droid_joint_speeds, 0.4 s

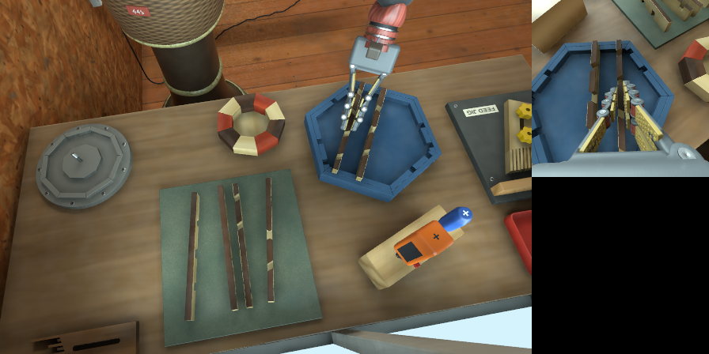R joints -68 44 49 49 -57 46 -56, 447 584 60, 60 -13 -79, -21 -98 0, 11. Torso joints 389. Camera 898 464 702, -40 -8 -91, -14 99 -2

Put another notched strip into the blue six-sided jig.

[0.00, 0.01, 0.00, 0.00, 0.00, 0.00, 0.00, 0.80, 0.000]
